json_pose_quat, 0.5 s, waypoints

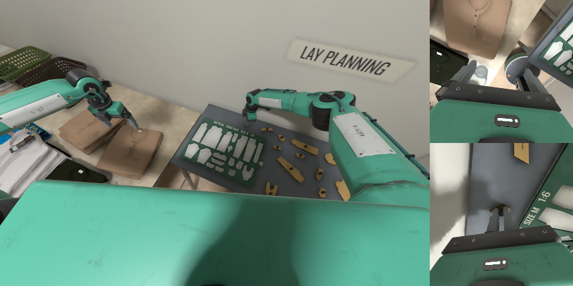R 726 -159 24, 1 0 -100, -99 -14 -1, 10. L 486 439 249, 0 0 -100, 0 -100 0, 110. Base. Camera 124 7 747, 51 4 -86, 7 -100 0
{"right": {"position": [0.726, -0.159, 0.024], "rotation": [0.003, -0.754, 0.657, -0.001], "gripper": 0.010}, "left": {"position": [0.486, 0.439, 0.249], "rotation": [0.001, 1.000, 0.000, -0.001], "gripper": 0.110}, "base": [0.000, 0.000, 0.000]}

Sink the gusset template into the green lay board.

{"right": {"position": [0.715, -0.150, 0.064], "rotation": [0.003, -0.822, 0.570, -0.002], "gripper": 0.000}, "left": {"position": [0.487, 0.439, 0.248], "rotation": [0.000, 1.000, 0.000, 0.000]}}
